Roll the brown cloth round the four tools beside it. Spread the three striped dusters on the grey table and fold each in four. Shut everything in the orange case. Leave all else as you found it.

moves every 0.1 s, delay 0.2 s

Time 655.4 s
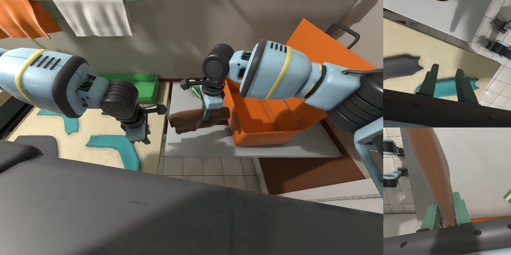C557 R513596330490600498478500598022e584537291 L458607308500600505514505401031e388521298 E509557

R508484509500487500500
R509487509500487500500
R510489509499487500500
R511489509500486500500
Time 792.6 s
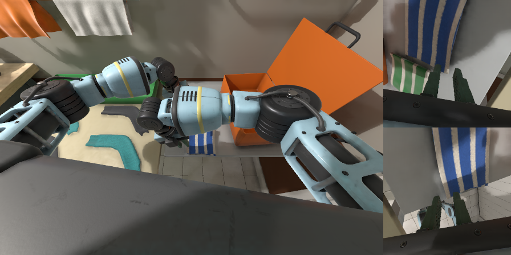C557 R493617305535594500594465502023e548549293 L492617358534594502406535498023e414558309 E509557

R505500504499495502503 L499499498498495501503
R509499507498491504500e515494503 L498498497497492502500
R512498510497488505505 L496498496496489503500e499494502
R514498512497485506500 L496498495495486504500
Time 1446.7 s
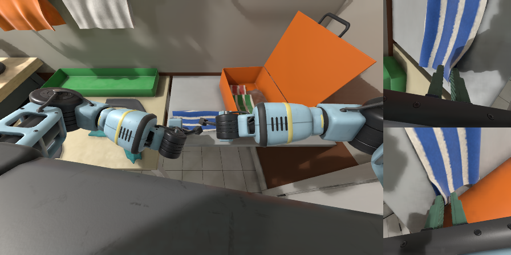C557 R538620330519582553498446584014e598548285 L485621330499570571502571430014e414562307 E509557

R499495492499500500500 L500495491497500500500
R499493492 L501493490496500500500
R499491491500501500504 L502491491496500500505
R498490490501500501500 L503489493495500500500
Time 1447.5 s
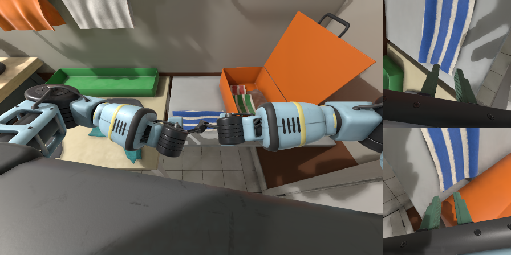C557 R536613322518582554498445584024e599545284 L487613324499578562502562422028e414559308 E509557

R497490493501499501500e500494500 L502490500496500500500
R498496496e500498500 L501496500
R499498499501500500503 L501498501499500500503
L500500500
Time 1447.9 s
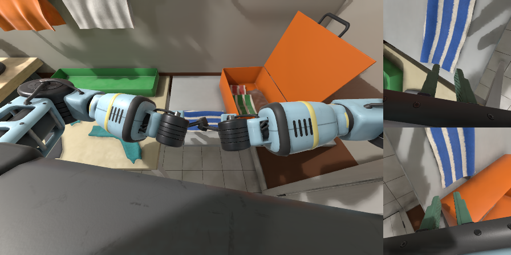C557 R535609318515582556498444583024e600543284 L488609324499582557502557418028e414556309 E509557

hold
hold
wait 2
R499500497501500501500 L503500502498500500500
R497499493502499502504 L506501505495500500507
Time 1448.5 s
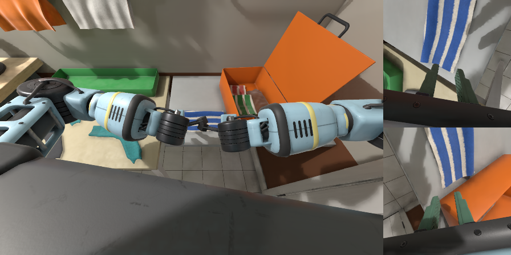C557 R535609318515581556498443582027e600543284 L488609324499582557501557418031e414556309 E509557

R496498487503498502500 L510502509491500500500
R494497482504498503503 L514503512488499500507
R492498480505498503500 L516504514486500499500
R492499480506498503504 L516504514486500499505e513496504
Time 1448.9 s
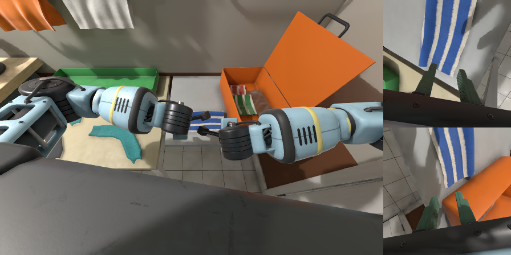C557 R533608313511579560498440580034e601545283 L492610327498589546502546411043e417555310 E509557

R491501481507497503500 L516504513486500499500
R490504483507497503500 L517505514486500499503
R489510486508497503500 L517508514487500499500
R488513488509497503505 L516510513487500500504
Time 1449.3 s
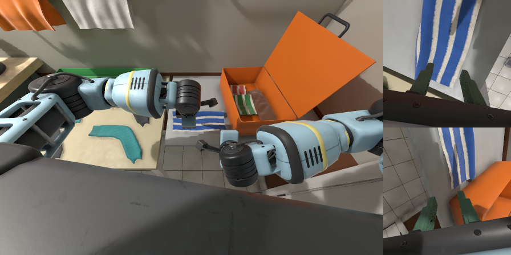C557 R530608305505574568498432574038e599549284 L499611334499596526502526404051e423554312 E509557

R489514488509497503500e486517503 L516510512488500500500
R490513489508497503503 L515509512489500499500
R491513491507498502500 L511509509492500499500
R493513494506498502500 L507509506495500500500
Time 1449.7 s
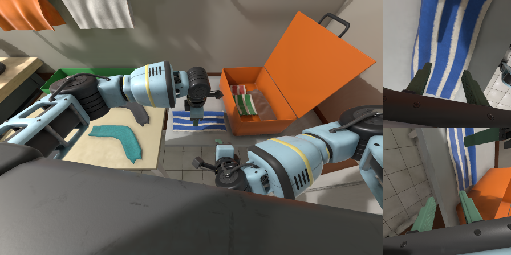C557 R525613300499564576499424564046e594557285 L506616339500600508503508400055e433556312 E509557

R496513496506498502500 L504508503496500500500
R497513497506498501504 L503508502
R498513497505498501500 L501508501499500500500
R498512498504498501500e501514493 L501507501499500500500
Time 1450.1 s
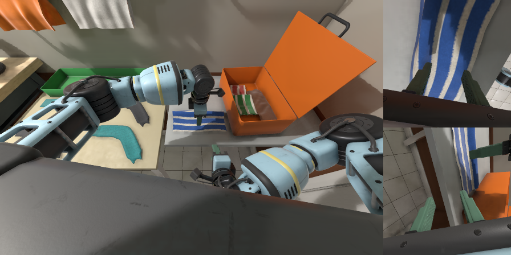C557 R523619298495557582499418557050e590563284 L508619341500600501503501400055e437558312 E509557

R498510498503498501500e503515492 L501506501
R499509499503499501500e503514492 L501507500
R500508499503500500500e503514493 L500508499
R500507500503500500500e503512493 L500505500
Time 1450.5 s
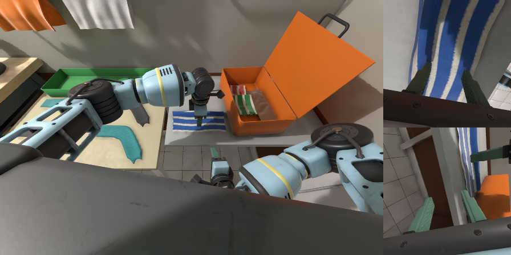C557 R522624297492553585499415553050e591569281 L508623341500600500503500400055e438560311 E509557

R500506500e504510493 L500505500
R500504500e504508494
Re503505496 L500502500
hold
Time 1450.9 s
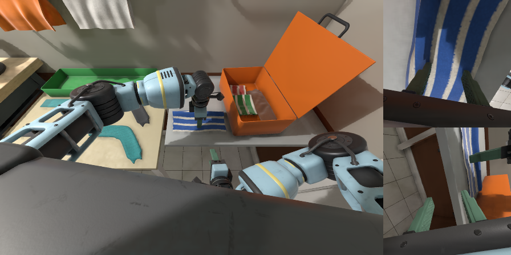C557 R522626297492550586499414550050e592574278 L508624341500600500503500400055e438561311 E509557

hold
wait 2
L500501500
hold
L500502500
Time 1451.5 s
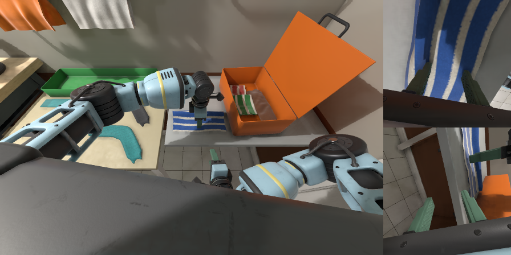C557 R522627297492550586499414550050e593574278 L508625341500600501503501400055e438561311 E509557

L500502500
L500502500
L500502500
L500502500
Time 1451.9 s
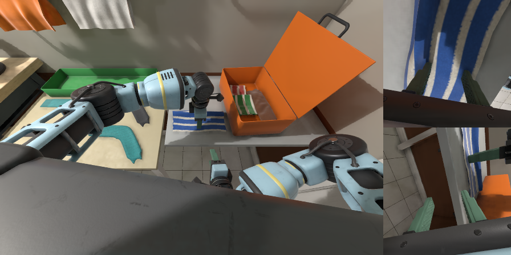C557 R522627297492550586499414550050e593574278 L508626341500600501503501400055e439561311 E509557

L500502500499501500500
L500502500499503500500
L500502500500506500500
L499502500501509500500
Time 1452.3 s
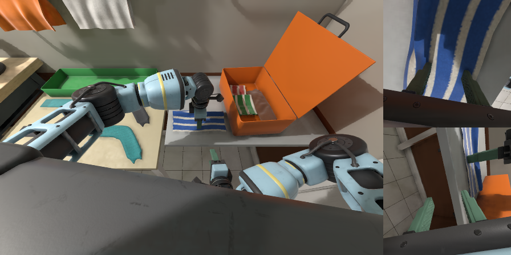C557 R522627297492550586499414550050e593574278 L508626341500600500501500400055e439562311 E509557

L499502500500511500500
L499502501500512500500
L499501501500513500500
L499501500500513500500
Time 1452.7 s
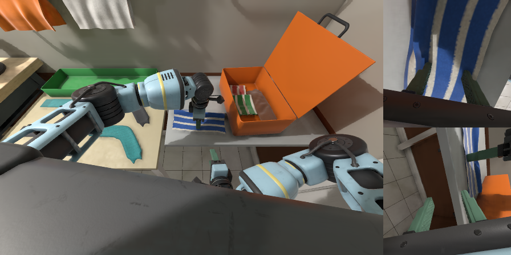C557 R522627297492550586499414550050e593574278 L508626341500600500486500401055e439561311 E509557

L499502500501513500500
L499502500501513500500
L499501500500513500500
L499501501500513500500
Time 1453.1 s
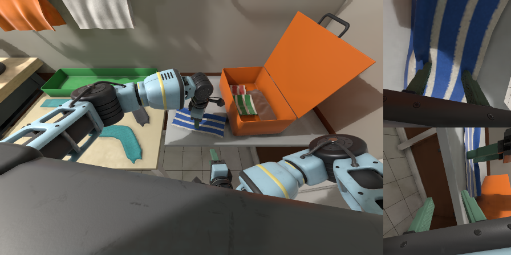C557 R522627297492550586499414550050e593574278 L508626341500600500467500406055e438561311 E509557

L499502501500513500500
L499502500500513500500
L499501500500513500500
L499501500500513500500
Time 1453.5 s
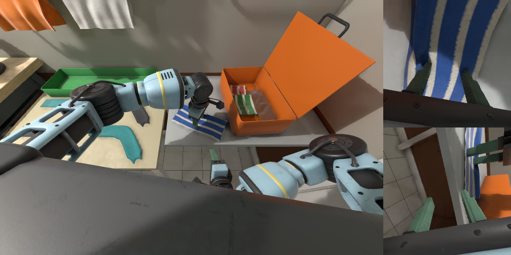C557 R522627297492550586499414550050e593574278 L508626341500600499450500414055e438561311 E509557

L499502500501513500500
L500502500501513500500
L500501500500513500500
L500502499500513500500
